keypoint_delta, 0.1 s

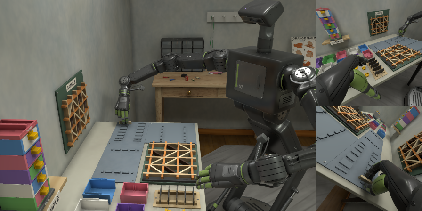R -197 710 1490, -1 100 -7, -7 -7 -99, 15, tips 15 31 124, 24 62 125, 7 62 125, -10 40 66, -21 39 59. L 180 585 768, -3 85 53, 97 16 -20, 96, tips 15 12 123, 21 -106 124, 4 -106 125, -13 -107 122, -28 -104 102. Base. Camera 731, -1 38 92, 100 2 0

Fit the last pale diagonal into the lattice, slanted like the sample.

R500500500500499494500500506t500504500i500495500m499495500r500500499l500500500 L500500500
